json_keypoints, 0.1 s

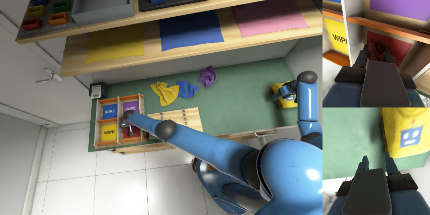R 463 -265 103, 0 0 -100, 0 -100 0, 49. L 429 767 31, 0 35 -94, 0 -94 -35, 46. Base. Camera 113 444 1044, 39 6 -92, -11 -99 -11
{"right": {"points": [462.8, -265.2, 223.1, 463.4, -230.5, 103.2, 463.5, -299.3, 103.0]}, "left": {"points": [428.1, 724.4, 143.3, 428.5, 735.5, 19.2, 428.8, 797.6, 42.5]}, "base": [0.0, 0.0, 0.000]}

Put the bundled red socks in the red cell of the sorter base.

{"right": {"points": [463.6, -265.0, 222.7, 464.1, -230.3, 102.8, 464.2, -299.1, 102.6]}, "left": {"points": [428.6, 720.5, 144.2, 428.9, 729.9, 19.9, 429.1, 793.6, 43.2]}, "base": [0.0, -0.2, -0.001]}
